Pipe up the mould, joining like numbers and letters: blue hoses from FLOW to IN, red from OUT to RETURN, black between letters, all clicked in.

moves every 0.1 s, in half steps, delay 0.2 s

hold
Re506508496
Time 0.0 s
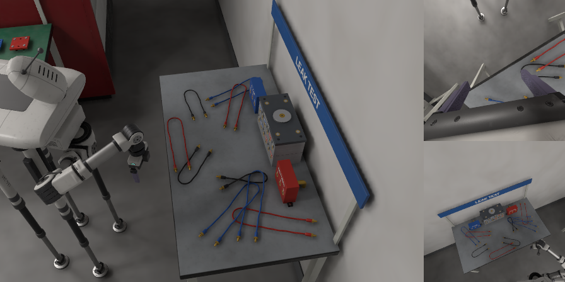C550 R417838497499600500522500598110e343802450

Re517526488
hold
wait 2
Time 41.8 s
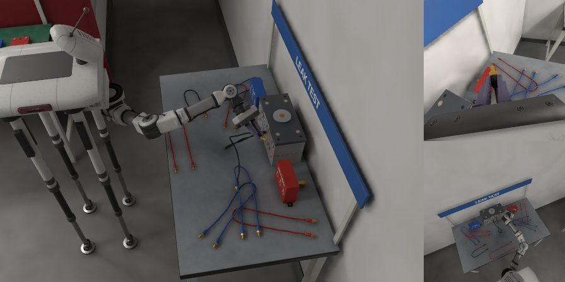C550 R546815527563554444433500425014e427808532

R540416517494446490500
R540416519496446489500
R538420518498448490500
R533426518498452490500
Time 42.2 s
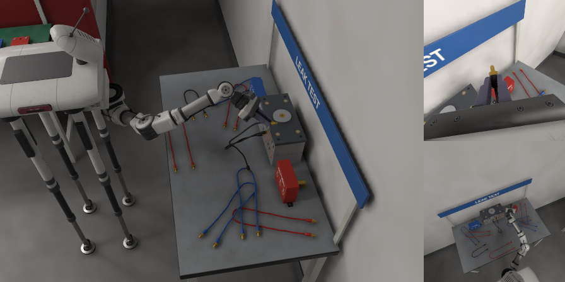C550 R555797531583547472468500405014e426807531

R526442515497462492500
R519458511498472495500
R512474508499484497500
hold
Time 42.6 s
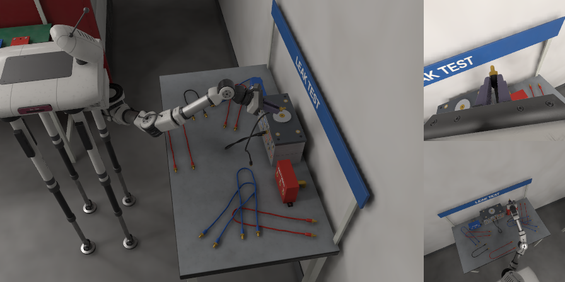C550 R561783534591542497497500400014e431806537

hold
R500500500500500500500
hold
hold
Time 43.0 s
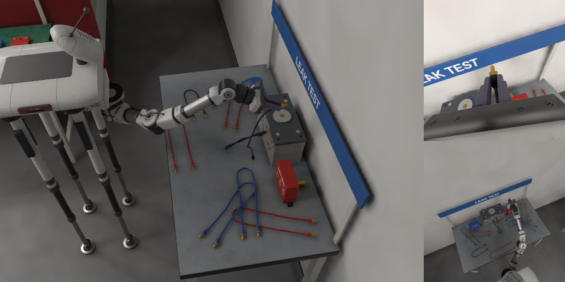C550 R562782534591542499499500400014e432806538

hold
hold
hold
hold
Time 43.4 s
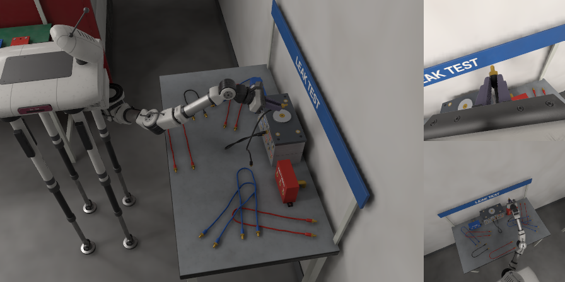C550 R562782535591542499499500400014e432806538

hold
hold
hold
hold
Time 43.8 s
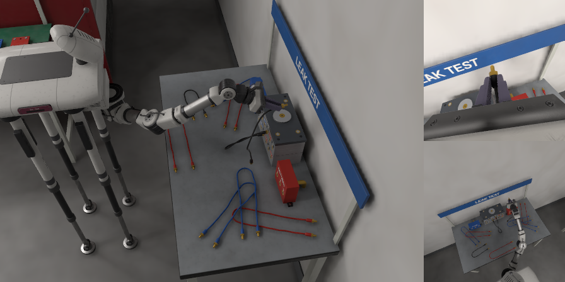C550 R562782535591542499499500400014e432806538

hold
hold
hold
hold
